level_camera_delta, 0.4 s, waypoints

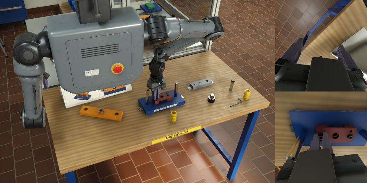R 102 1072 1237, 0 100 0, 84 0 55, 12. L -553 1012 1210, 0 100 0, 56 0 83, 94. Base. Camera 1144, 0 64 77, 100 0 0

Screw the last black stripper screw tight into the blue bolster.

R500500500500584500488 L500500500 B500500500
